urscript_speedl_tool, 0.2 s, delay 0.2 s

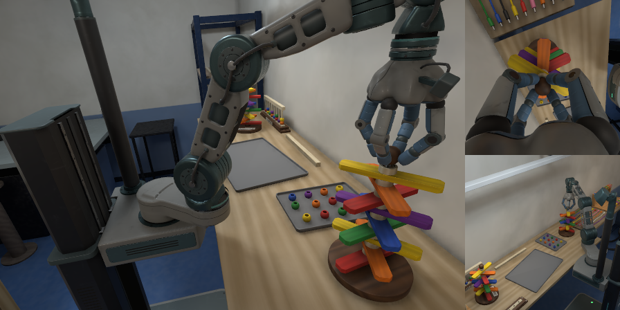R 273 205 410, 0 100 0, -60 0 80, 26, tips 0 -22 158, 23 0 157, 0 24 157, -23 0 157. Base. Camera 498, -3 42 91, 100 8 0

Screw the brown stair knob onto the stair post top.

speedl(in_tool([0.002, 0.001, 0.000, 0.00, 0.00, 0.62]), a=5)
rq_move(236)
set_thumb([0.000, 0.000, 0.000])
set_index([0.000, 0.000, 0.000])
set_middle([0.000, 0.000, 0.000])
set_ring([0.000, 0.000, 0.000])
set_base([0.000, 0.000, 0.00])
